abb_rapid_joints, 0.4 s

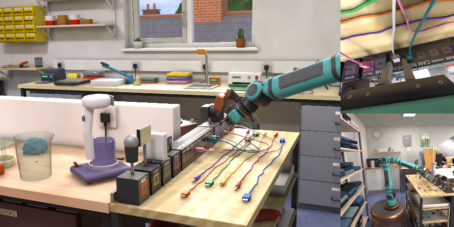R joints 0 -10 121 30 30 -42, 677 55 65, 66 25 -71, -35 94 0, 27. Base. Camera -344 1385 471, 68 -70 -19, -72 -69 -3
MoveAbsJ [0.1,-10.5,120.8,30.2,30.0,-41.7], vmax, fine, tool0;
g_MoveTo 26.7;
Set_base [0.0,0.0,0.0];

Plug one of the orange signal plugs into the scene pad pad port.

MoveAbsJ [-4.1,-13.9,120.8,37.4,39.5,-55.4], vmax, fine, tool0;
g_MoveTo 47.6;
Set_base [0.2,0.0,0.0];
